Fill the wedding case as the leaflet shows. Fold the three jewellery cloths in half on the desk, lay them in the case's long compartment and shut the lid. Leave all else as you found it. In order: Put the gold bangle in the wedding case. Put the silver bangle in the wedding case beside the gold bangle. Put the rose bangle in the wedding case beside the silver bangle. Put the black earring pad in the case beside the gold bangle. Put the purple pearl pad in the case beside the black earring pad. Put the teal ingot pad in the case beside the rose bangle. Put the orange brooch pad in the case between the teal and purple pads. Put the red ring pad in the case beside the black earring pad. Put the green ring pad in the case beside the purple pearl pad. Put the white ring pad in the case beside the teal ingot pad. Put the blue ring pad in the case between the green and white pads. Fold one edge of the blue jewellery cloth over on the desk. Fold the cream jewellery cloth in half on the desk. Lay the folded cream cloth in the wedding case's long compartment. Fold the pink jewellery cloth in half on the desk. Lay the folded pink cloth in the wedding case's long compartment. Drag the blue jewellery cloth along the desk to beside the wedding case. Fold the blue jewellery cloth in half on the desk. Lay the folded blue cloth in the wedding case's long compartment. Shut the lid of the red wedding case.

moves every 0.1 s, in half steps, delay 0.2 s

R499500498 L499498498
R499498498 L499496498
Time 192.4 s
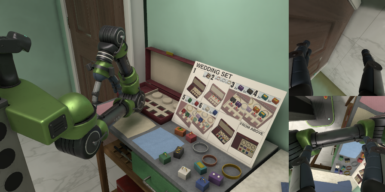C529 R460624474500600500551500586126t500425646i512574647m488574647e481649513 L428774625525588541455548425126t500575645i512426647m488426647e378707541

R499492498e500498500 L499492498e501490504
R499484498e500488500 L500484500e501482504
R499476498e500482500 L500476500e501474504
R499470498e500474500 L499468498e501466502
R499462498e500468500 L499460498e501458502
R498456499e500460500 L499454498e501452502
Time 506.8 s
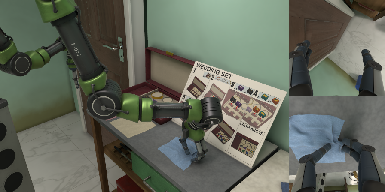C529 R540675447502600498563498422028t500477645i512522646m488522646e465601431 L411653597524588541455548425126t500575645i512426647m488426647e361599513

Rt500500501
hold
hold
hold
hold
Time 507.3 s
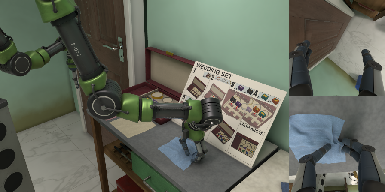C529 R540675447501600498563498422028t500477646i512522646m488522646e466601431 L411653597524588541455548425126t500575645i512426647m488426647e361599513

Rt500504500i500497500m500497500
Rt500506500i500496500m500495500
Ri500496500
Rt500506499i500496500m500495500
Rt500506499i500496500m500495500
Rt500506499i500496500m500495500
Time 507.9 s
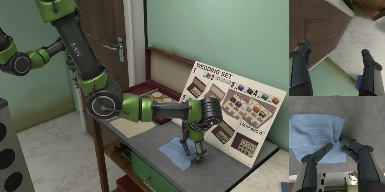C529 R540675447501600498563498422020t500481646i512518646m488518646e465601431 L411653597524588541455548425126t500575645i512426647m488426647e361599513

R498502501t500505500i500496500m500495500
Rt500504500i500496500m500495500
Rt500504500i500496500m500495500
Rt500505500i500496500m500495500
Rt500505500i500496500m500495500
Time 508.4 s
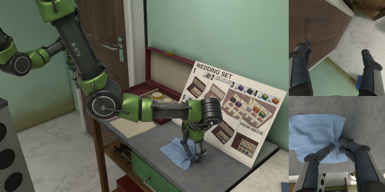C529 R540675447502600498563498422007t500488645i512512646m488511647e465601431 L411653597524588541455548425126t500575645i512426647m488426647e361599513

Rt500505500i500495500m500494500
R499502498t500505500i500495500m500494499
Rt500505500i500495500m500498499
Rt500506500i500495500
Rt500501499i500494499
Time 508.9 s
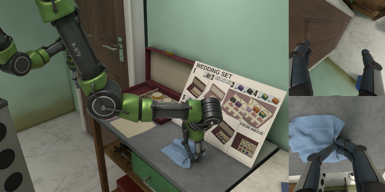C529 R540675447502600498563497422000t500493646i512507647m488507647e466601431 L411653597524588541455548425126t500575645i512426647m488426647e361599513

Rt500504498i500496498m500496499
Rt500510495i500491496m500491497
R498502499t500516493i500487494m500487495
Rt500517491i500486493m500486494
hold
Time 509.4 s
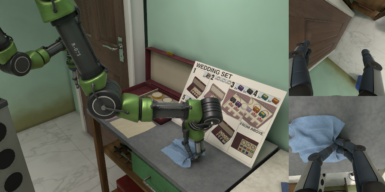C529 R540675447502600498563497422000t500494646i512507647m488506647e466601431 L411653597524588541455548425126t500575645i512426647m488426647e361599513

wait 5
R496502501
hold
hold
hold
hold
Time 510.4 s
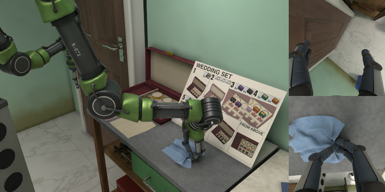C529 R540675447502600498563497422000t500496645i512507647m488506647e466601431 L411653597524588541455548425126t500575645i512426647m488426647e361599513

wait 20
R496500501500500500500
R494494502498500501500
R494486502498500499500
R493478504497500497500
R491474506497500497500i500489495
